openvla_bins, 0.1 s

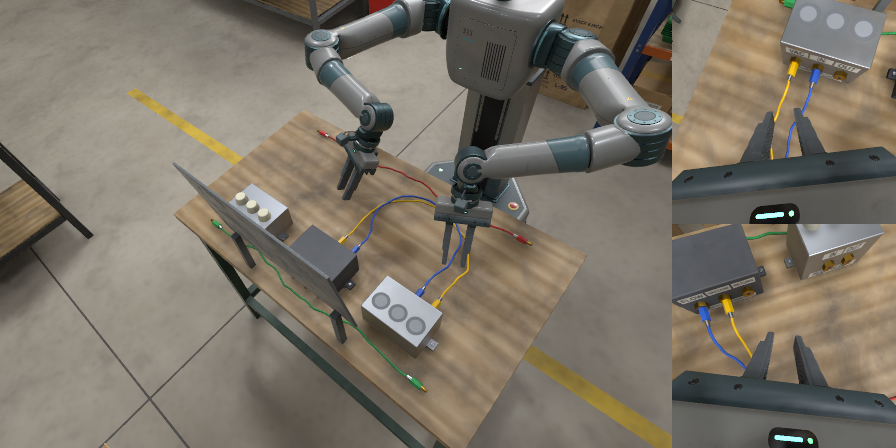R 25 -98 1232, -31 68 67, -34 -73 59, 34. L 302 92 1058, -1 87 50, -96 -14 23, 34. Base. Camera 1041, -11 -58 -81

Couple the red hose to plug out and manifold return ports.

124 115 138 130 136 139 68 137 122 131 127 120 117 68 128 128 128
